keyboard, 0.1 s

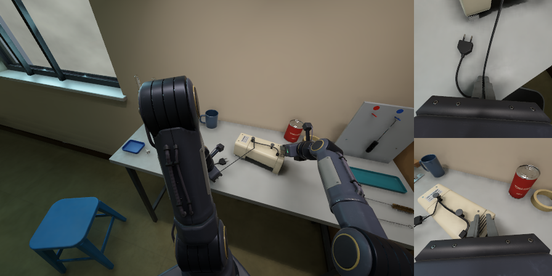R 352 544 538, -13 66 74, 98 0 18, 14. L 39 641 459, 33 90 27, 57 4 -82, 3. Camera 1509, 0 67 74, 100 0 0

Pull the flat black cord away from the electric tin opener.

L> z23
